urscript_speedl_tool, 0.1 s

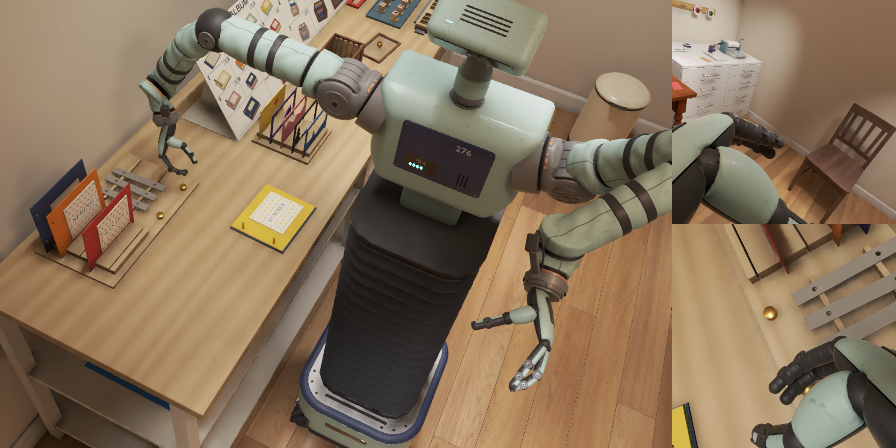R -235 1222 1177, 78 51 -36, -61 74 -29, 27, tips 13 19 104, 20 59 105, 6 59 105. L 329 824 467, -81 44 -38, -46 -9 88, 81, tips 13 10 103, 18 -89 104, 3 -89 105. Base. Camera 1322, 9 76 64, 99 -11 0

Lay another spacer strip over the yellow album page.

speedl(in_tool([-0.037, 0.138, -0.135, -0.17, -0.83, -1.13]), a=5) # right
rq_move(168) # right
set_thumb([0.000, 0.000, 0.000]) # right
set_index([0.000, 0.000, 0.000]) # right
set_middle([0.000, 0.000, 0.000]) # right
speedl(in_tool([0.000, 0.000, 0.000, 0.00, 0.00, 0.00]), a=5) # left
rq_move(0) # left
set_thumb([0.000, 0.000, 0.000]) # left
set_index([0.000, 0.000, 0.000]) # left
set_middle([0.000, 0.000, 0.000]) # left
set_base([0.000, 0.000, 0.00])
